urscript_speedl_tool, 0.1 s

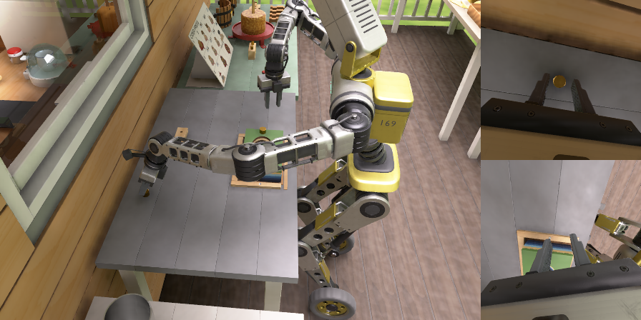R 110 828 1226, 0 100 0, 96 0 28, 33. L -329 916 887, -41 91 5, 13 0 99, 40. Base. Camera 956, -1 67 74, 100 2 0

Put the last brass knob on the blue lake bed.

speedl(in_tool([0.000, 0.000, 0.000, 0.00, 0.00, 0.00]), a=5) # right
rq_move(178) # right
speedl(in_tool([-0.010, 0.006, 0.025, 0.06, 0.01, -0.13]), a=5) # left
rq_move(163) # left
set_base([0.000, 0.000, 0.00])
